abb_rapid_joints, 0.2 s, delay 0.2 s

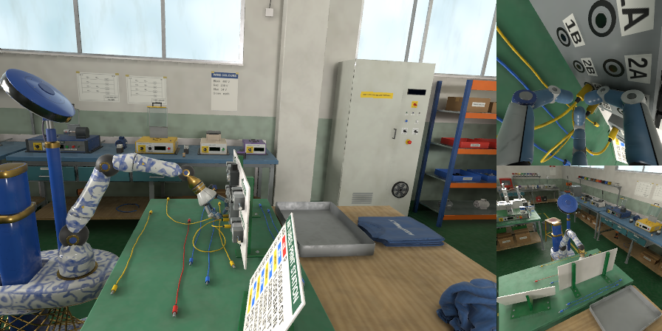R joints -17 21 -17 82 -11 38 69, 695 -6 93, 65 -18 -74, 33 -81 48, 19, tips 0 -18 133, 14 9 131, -15 9 133. Torso joints 298. Base. Camera 639 -1265 647, 12 96 -24, 99 -12 4
MoveAbsJ [-17.3,20.9,-17.1,81.9,-10.8,38.2,69.2], vmax, fine, tool0;
g_MoveTo 19.3;
Set_thumb [0.0,-18.4,132.8];
Set_index [14.4,8.6,131.5];
Set_middle [-15.1,9.3,132.6];
Set_torso [297.7];
Set_base [0.0,0.0,0.0];

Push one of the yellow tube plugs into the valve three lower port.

MoveAbsJ [-17.5,20.5,-17.2,82.5,-11.0,38.1,69.4], vmax, fine, tool0;
g_MoveTo 28.5;
Set_thumb [0.0,-20.5,132.9];
Set_index [21.7,12.4,133.6];
Set_middle [-18.6,10.8,132.4];
Set_base [-0.1,0.0,0.0];
